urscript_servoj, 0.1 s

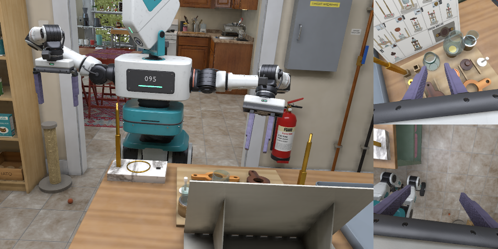R joints 11 115 19 126 -52 98 -140, 279 -341 232, 0 0 -100, 0 -100 0, 128. L joints 124 84 -106 109 93 -71 12, 506 403 199, 56 -15 -81, -25 -97 1, 45. Torso joints 277. Base. Camera 1418 216 608, -93 -4 -36, -6 100 5
servoj([0.1840, 2.0031, 0.3296, 2.1963, -0.9148, 1.7042, -2.4364]) # right
rq_move(0) # right
servoj([2.1613, 1.4746, -1.8436, 1.9071, 1.6147, -1.2405, 0.2037]) # left
rq_move(166) # left
set_torso([0.277])
set_base([0.000, 0.000, 0.0000])

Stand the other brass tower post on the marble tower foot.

servoj([0.1831, 2.0039, 0.3298, 2.1961, -0.9150, 1.7039, -2.4367]) # right
servoj([2.1286, 1.4798, -1.8320, 1.8068, 1.5504, -1.2343, 0.2327]) # left
set_base([0.000, 0.000, 0.0001])
